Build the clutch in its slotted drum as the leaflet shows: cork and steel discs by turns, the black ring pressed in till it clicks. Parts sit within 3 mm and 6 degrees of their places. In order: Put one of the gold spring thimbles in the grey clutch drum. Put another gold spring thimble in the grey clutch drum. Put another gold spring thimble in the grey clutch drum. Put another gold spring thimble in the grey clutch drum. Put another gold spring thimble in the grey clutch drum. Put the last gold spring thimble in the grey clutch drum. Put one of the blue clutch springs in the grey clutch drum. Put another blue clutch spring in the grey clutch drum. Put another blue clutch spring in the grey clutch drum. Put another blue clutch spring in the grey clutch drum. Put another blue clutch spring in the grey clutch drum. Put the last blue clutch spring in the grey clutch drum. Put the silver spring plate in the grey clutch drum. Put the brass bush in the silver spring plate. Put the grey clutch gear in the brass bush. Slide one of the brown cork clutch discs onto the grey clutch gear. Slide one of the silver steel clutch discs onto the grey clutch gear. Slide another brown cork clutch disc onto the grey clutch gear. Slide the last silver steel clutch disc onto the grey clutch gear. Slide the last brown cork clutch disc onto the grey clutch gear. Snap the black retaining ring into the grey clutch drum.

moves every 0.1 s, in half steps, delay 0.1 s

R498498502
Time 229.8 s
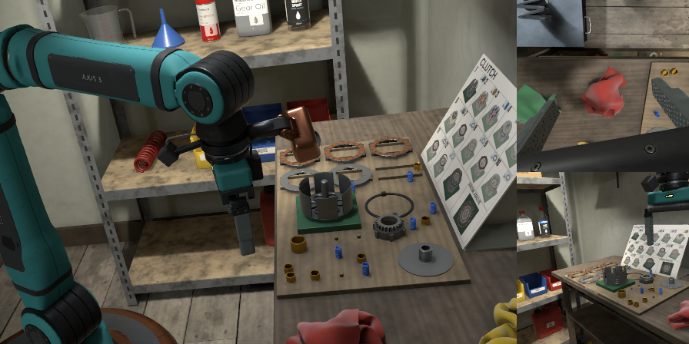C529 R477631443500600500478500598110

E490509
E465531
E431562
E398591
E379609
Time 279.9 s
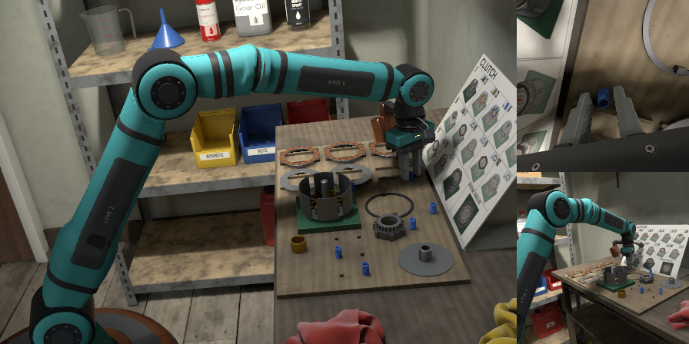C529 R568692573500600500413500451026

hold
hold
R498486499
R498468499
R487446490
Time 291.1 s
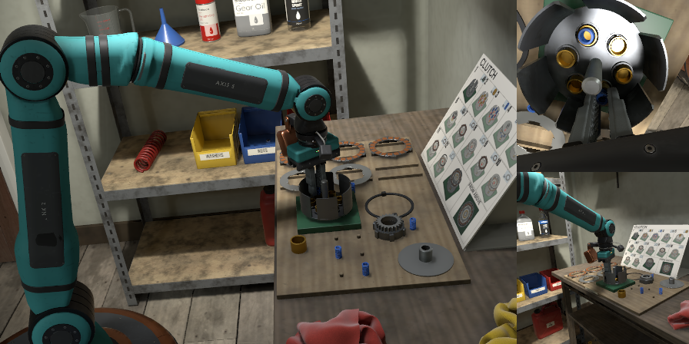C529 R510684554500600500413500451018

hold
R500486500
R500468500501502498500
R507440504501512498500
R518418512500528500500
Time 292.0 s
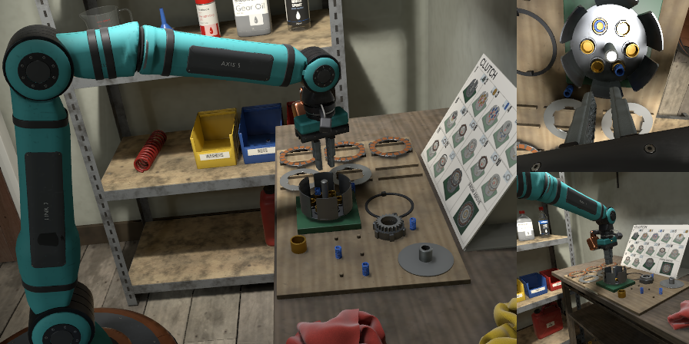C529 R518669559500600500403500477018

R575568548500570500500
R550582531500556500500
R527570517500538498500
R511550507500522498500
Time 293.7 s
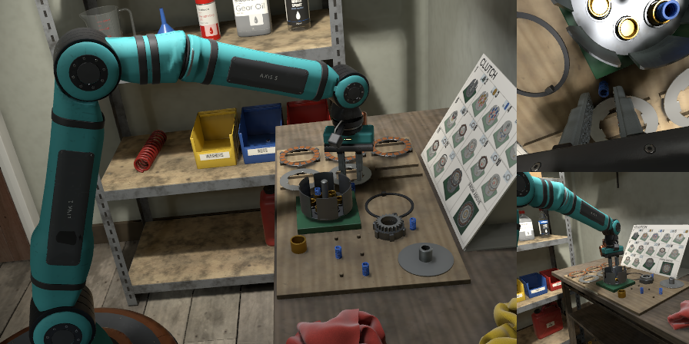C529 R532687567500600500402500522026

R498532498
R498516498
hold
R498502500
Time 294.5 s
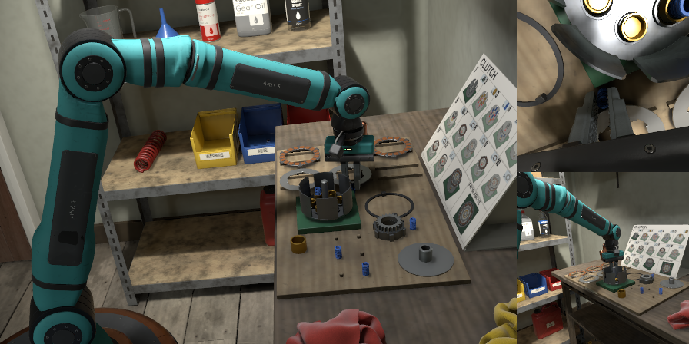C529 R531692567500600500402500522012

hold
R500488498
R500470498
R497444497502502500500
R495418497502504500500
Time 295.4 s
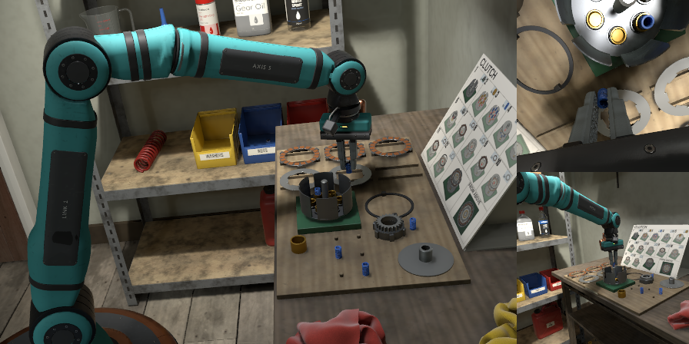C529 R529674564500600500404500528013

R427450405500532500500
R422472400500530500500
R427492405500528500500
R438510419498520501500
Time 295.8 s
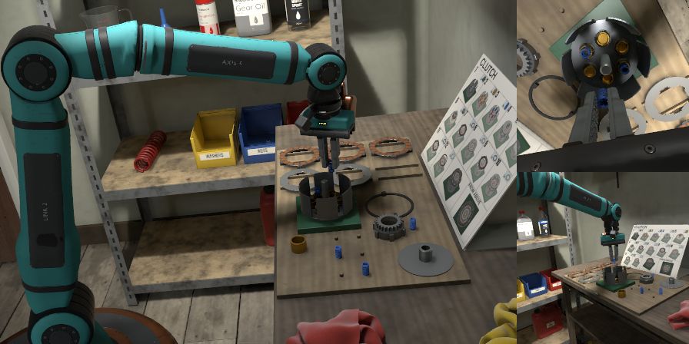C529 R517666548501600501410500544013

R456518444498514501500
R475520468498508501500
R488514486
hold
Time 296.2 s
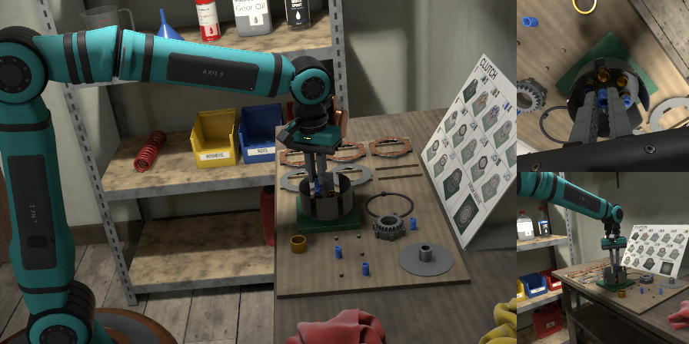C529 R510669539500600500414500552013

hold
hold
R498524501
R498550501
R498564501
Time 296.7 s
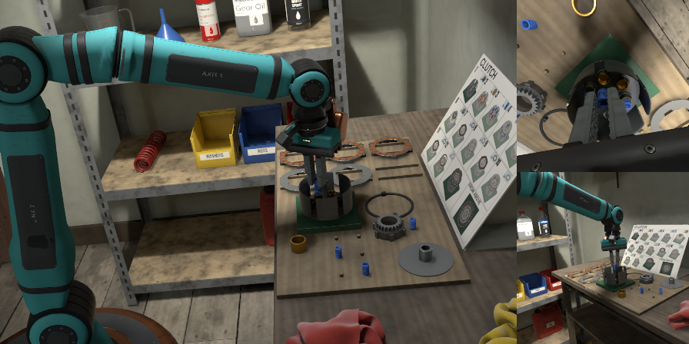C529 R510670539500600500414500552013

R498558501
R497540499
R497530499
R497522499
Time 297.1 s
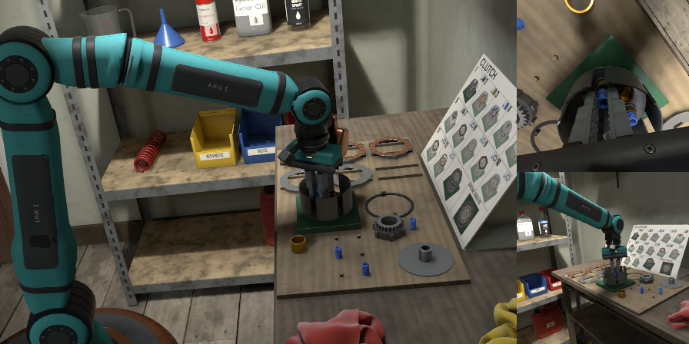C529 R510681539500600500414500552013

R498518501
hold
hold
hold
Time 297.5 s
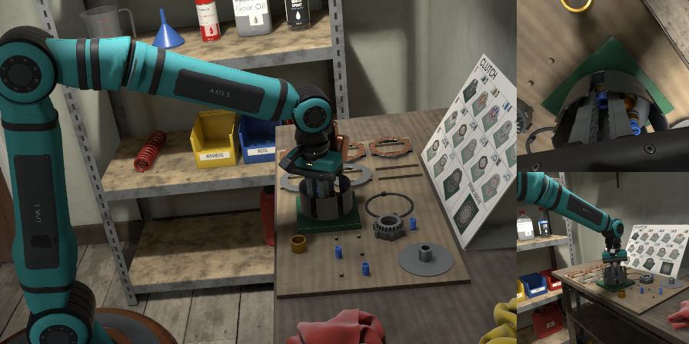C529 R510684539500600500414500552013

hold
R499498498500500500505
hold
hold
hold
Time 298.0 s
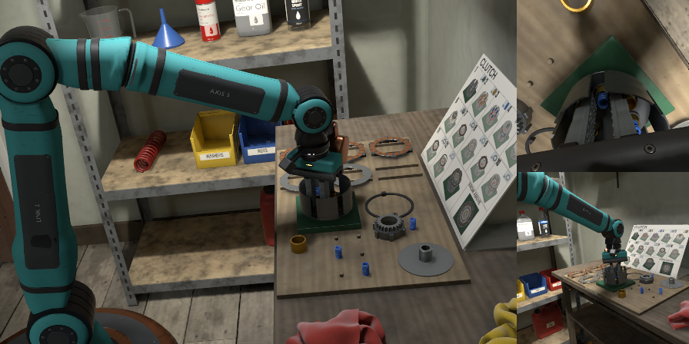C529 R510684539500600500414500552018

R498488501
R498470501
R499442498
R500416493
R509418469
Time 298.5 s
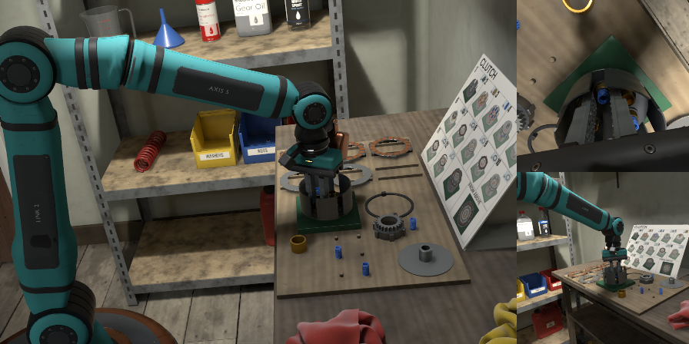C529 R510681539500600500414500552018

R526444431
R539480395500500500508
R547506376
R548520371
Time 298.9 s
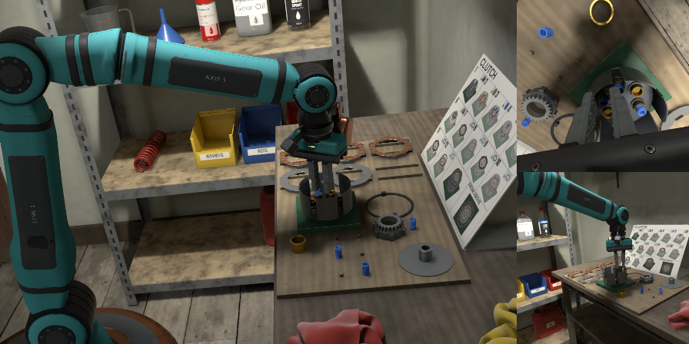C529 R515670527500600500414500552026

R547530372
R548536373
R545544377
R541546389
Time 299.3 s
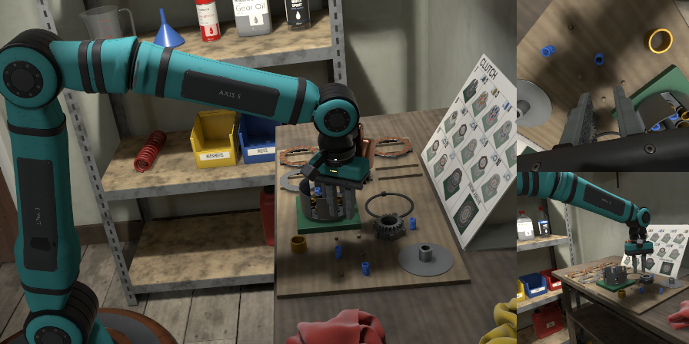C529 R522675509500600501414500551026

R533548408
R523540437
R513530464
R505516485
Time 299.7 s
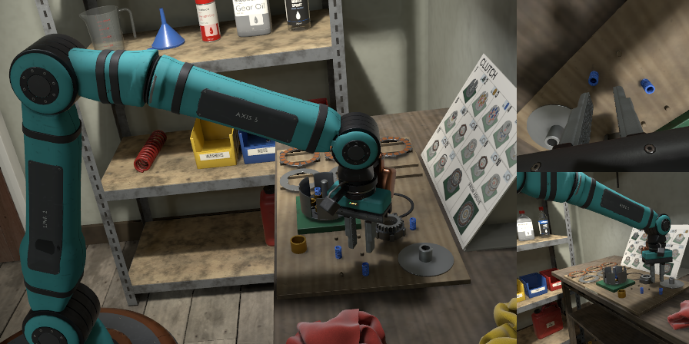C529 R528683492500600501414499552026

hold
hold
hold
hold
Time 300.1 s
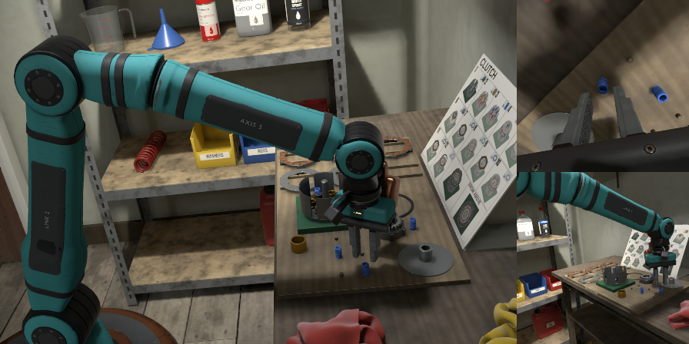C529 R529685490500600500414500552026

R498498501
R497498502
R498498504
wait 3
R497514499
R497528499
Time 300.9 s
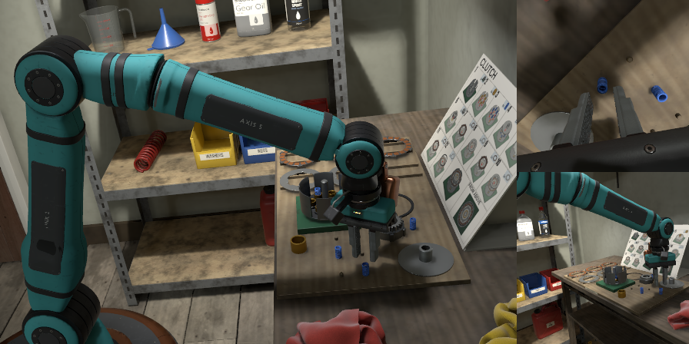C529 R529685490500600500414500551026

R497536499
R498530501
R497518502
R498508501500500500484
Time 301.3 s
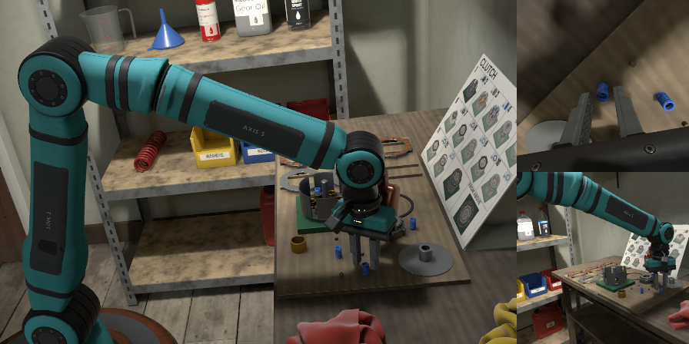C529 R529691490500600500414500552026

hold
hold
hold
R498494501
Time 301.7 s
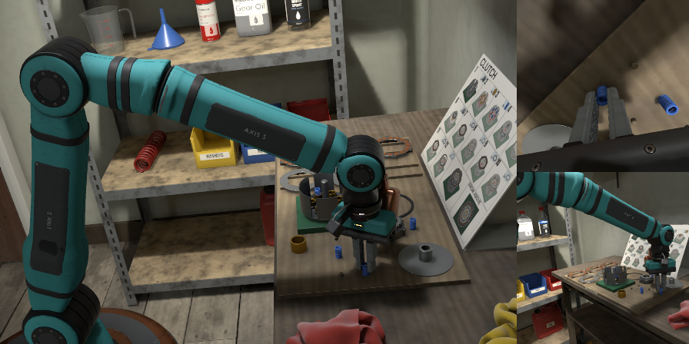C529 R529692490500600500414500552012

R498476501
R497456507
R493438535
R487432568
R483434604
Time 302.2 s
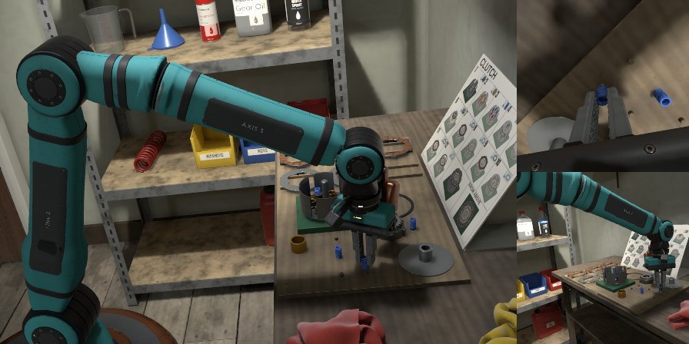C529 R528685492500600500414500551012

R479436625
R477440637
R475444641
R476450643
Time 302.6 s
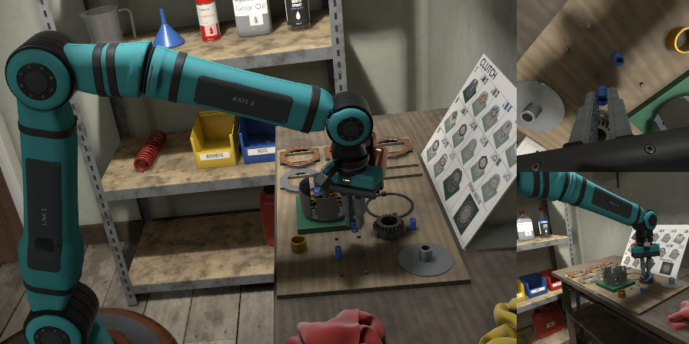C529 R525675513500600500414500552012

R475454645
R476462647
R475470645
R477488626
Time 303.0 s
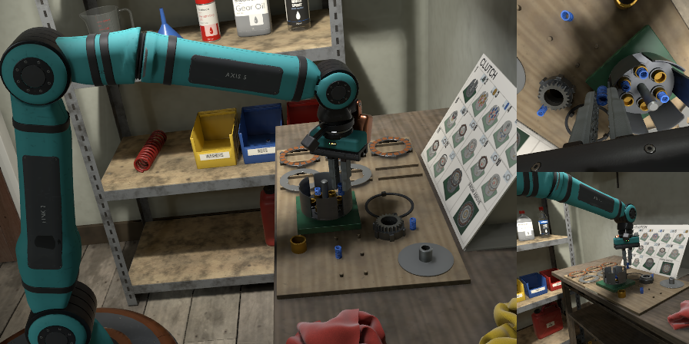C529 R522668537500600499414500552012

R482504599
R488516561
R493516532
R497510511
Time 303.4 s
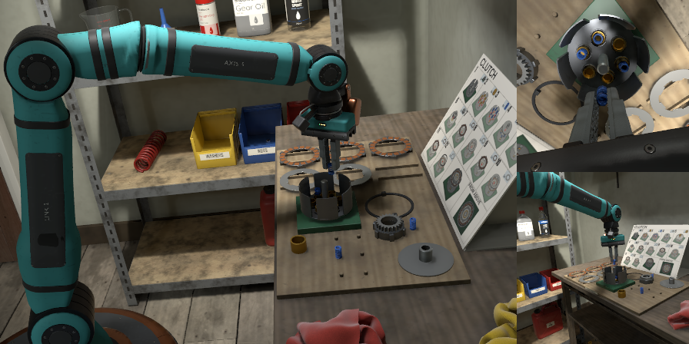C529 R519669553500600499414500552012

hold
hold
hold
hold
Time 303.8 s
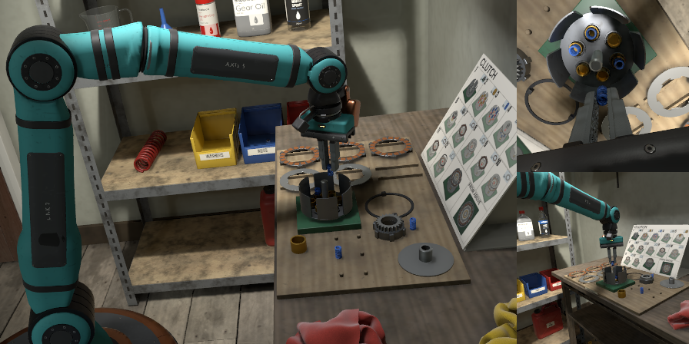C529 R519670553500600500414500552012

hold
hold
R499498498
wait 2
R496526498
R496550498
R496564498
R499556498
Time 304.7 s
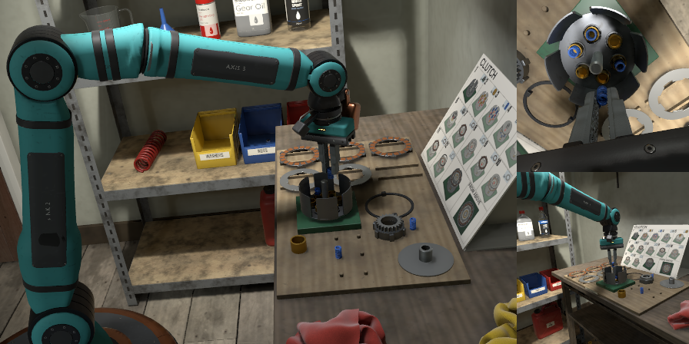C529 R519673553500600500414500552012

R498540501
R497528499
R498520501
R499516498
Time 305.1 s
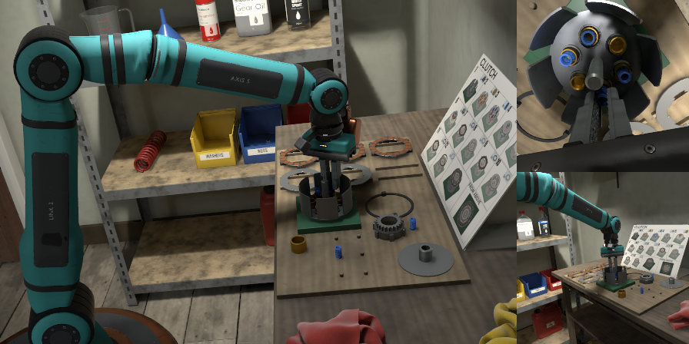C529 R519682553500600500414500552012

R497512499
hold
hold
hold
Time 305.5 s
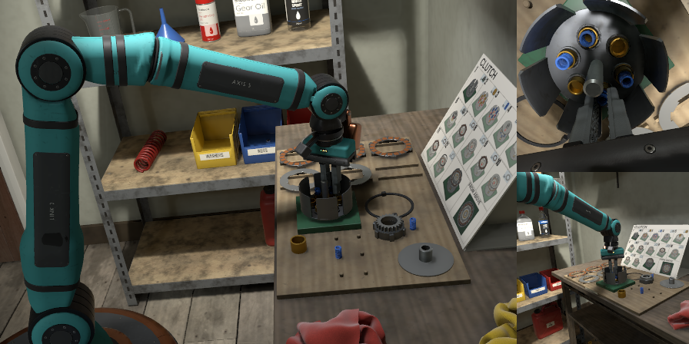C529 R519684553500600500414500552012

R500498500
hold
hold
R497498499500500500506
hold
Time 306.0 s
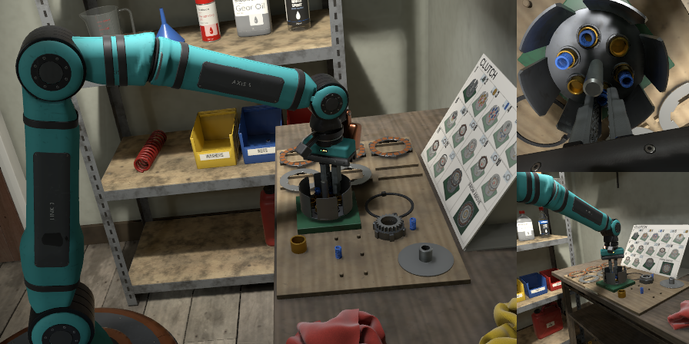C529 R519684553500600500414500552015

hold
hold
R500494500
R500476500500502500500
R502454496500506500500
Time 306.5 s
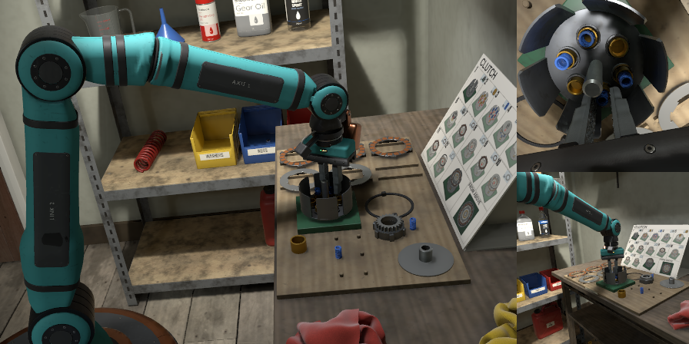C529 R519684553500600500414500552018

R515426486500518500500
R534416472500532500500
R566440450500550500500
R594480432500562500508
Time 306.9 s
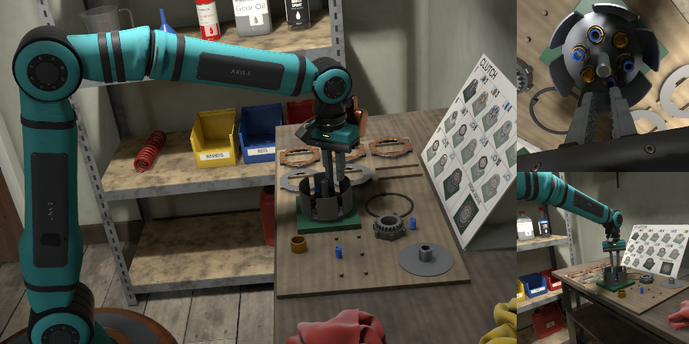C529 R523672550500600500423500564018

R611524418499574498500
R615548414499578499500
R613560416498578499500
R610560418500572500500
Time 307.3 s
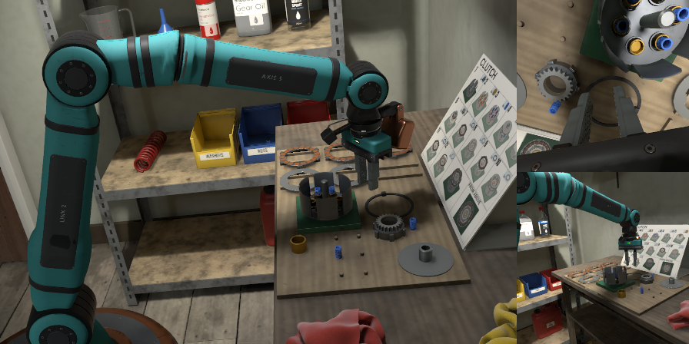C529 R540676538500600500452500588026

R599552427500558500500
R581536439499542497500
R554520458499526498500
R533508476498514498500
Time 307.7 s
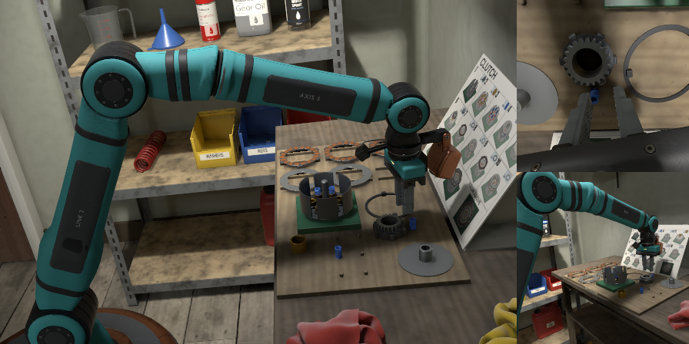C529 R557685525500600500485500599026

hold
R505498497
R500498500
hold
hold
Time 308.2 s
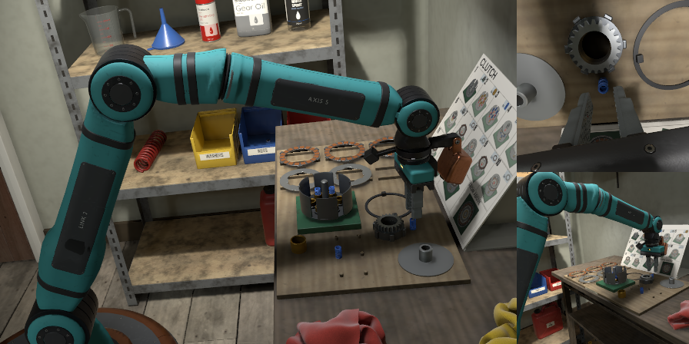C529 R559685524500600500487500599026

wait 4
R498496502
hold
hold
R498514502
R498530502
R498538502
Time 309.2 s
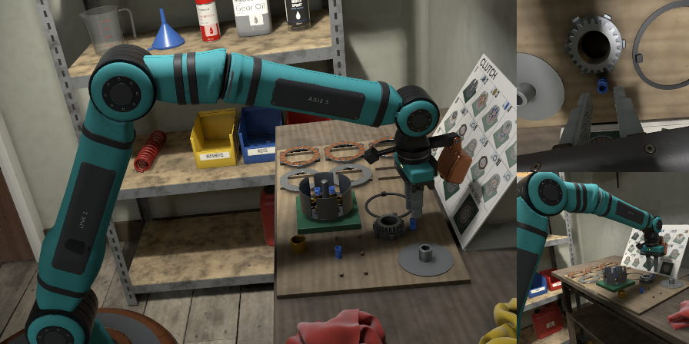C529 R559686524500600500487500599026

R498530502
R498516500
R498508500500500500484
hold
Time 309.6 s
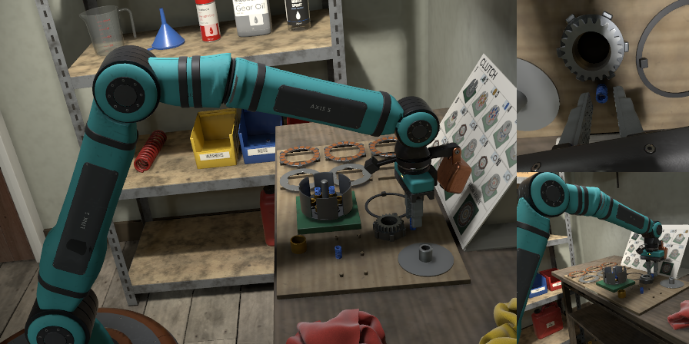C529 R559691524500600500487500599026

hold
hold
R498494502
R498476502
R494452503
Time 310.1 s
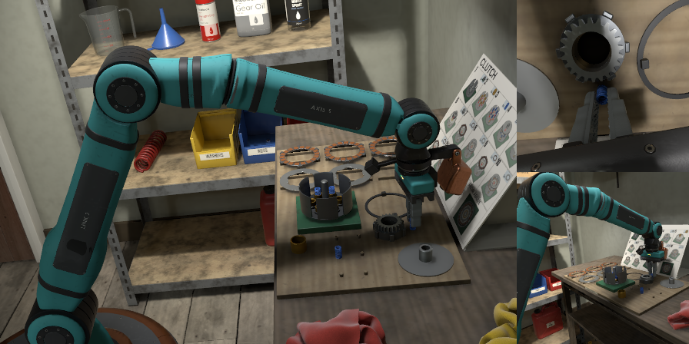C529 R559691524500600500487500599012

R470426516500504498500
R443414533500506498500
R408414555500510500500
R388420568500514500500
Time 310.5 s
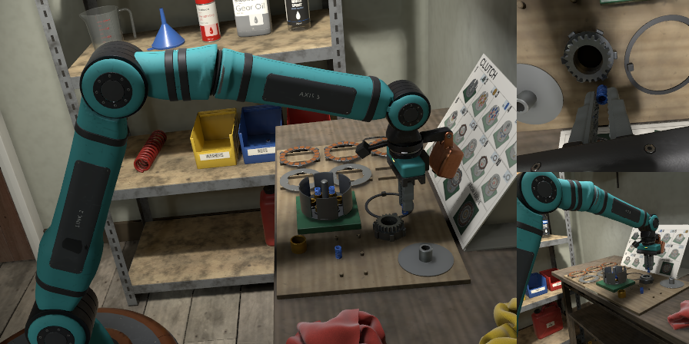C529 R552679528500600500490500599012

R374432578500516500500
R369442578500516500500
R382462570500514500500
R404480557500510502500
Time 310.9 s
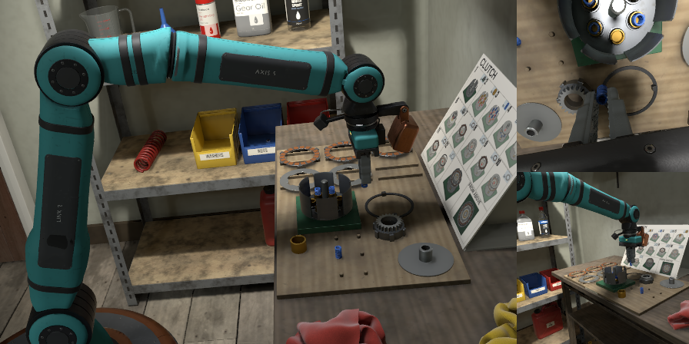C529 R531669541501600500499500600012

R438500537
R466508522
R486508508
hold
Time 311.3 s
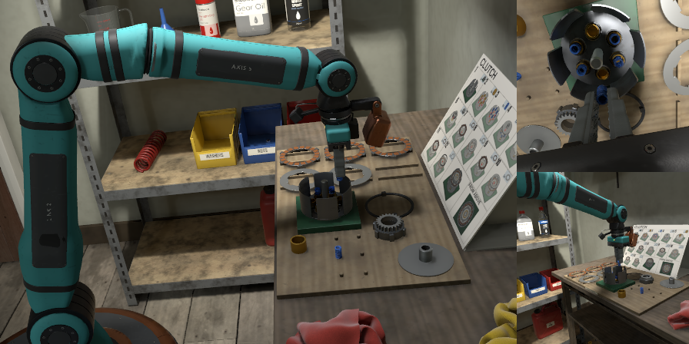C529 R523669546500600500501500600012

hold
hold
R498526500
R498550500
R498564500
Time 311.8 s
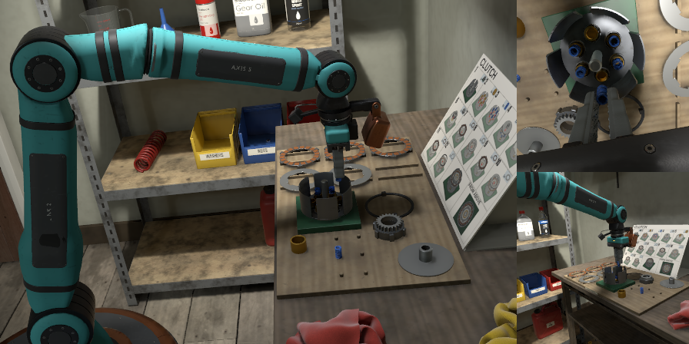C529 R523671546500600500501500600012

R498554500
R496540498
R498528500
R498522500
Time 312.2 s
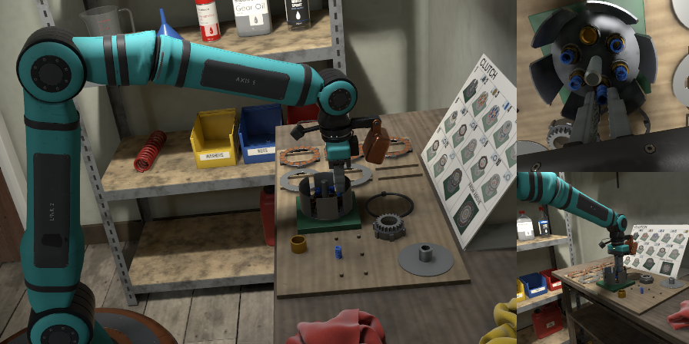C529 R523681546500600500501500600012

R500518500
hold
R498504498
hold
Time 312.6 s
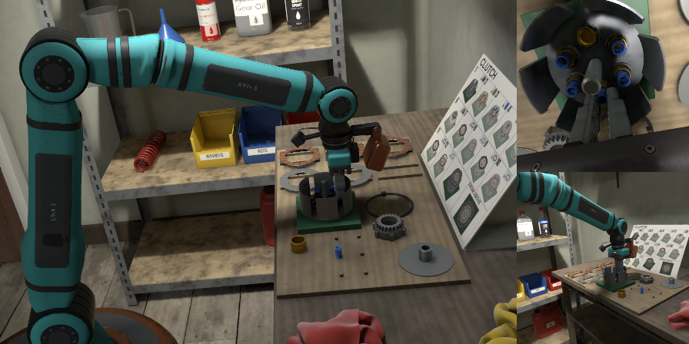C529 R523684546500600500501500600012

R498498500
hold
hold
R498498500500502500506
hold
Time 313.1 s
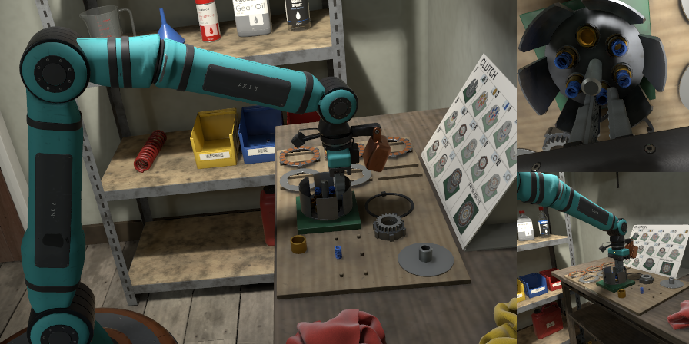C529 R523684546500600500501500600012

hold
hold
R498486500
R498468500
R498446492
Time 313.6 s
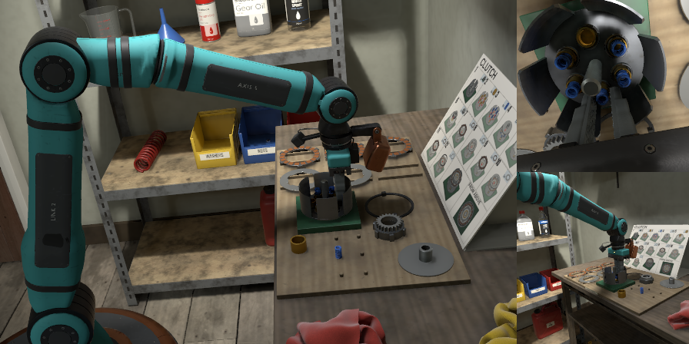C529 R523683546500600500502500600018

R495426476
R491428446
R484446410
R478478382500500500508
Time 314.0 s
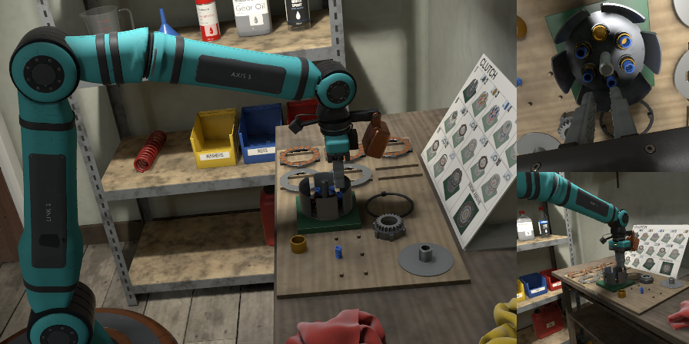C529 R522672541500600500502500600018

R477506368
R477526368
R477542372
R480554390
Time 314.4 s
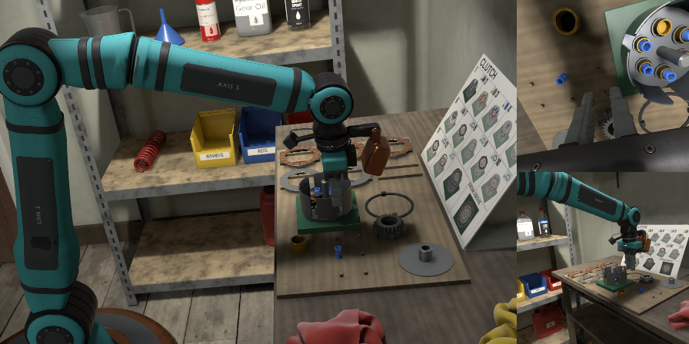C529 R518674517500600501502499600021

R484560414
R491554446
R493540472
R496522490
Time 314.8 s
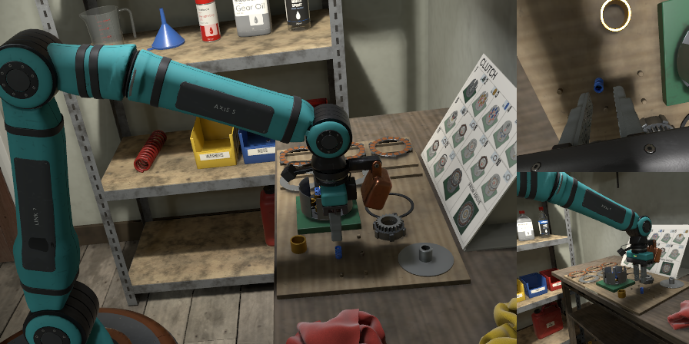C529 R516683506500600501502499600026

hold
hold
hold
hold
R498514500
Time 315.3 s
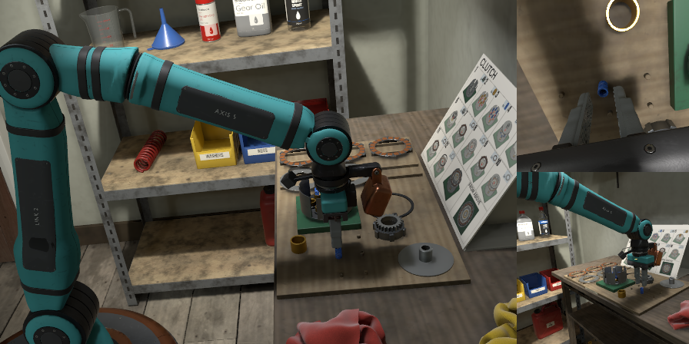C529 R516685505500600500502500600026

R498528500
R498536500
R500530500
R498518500
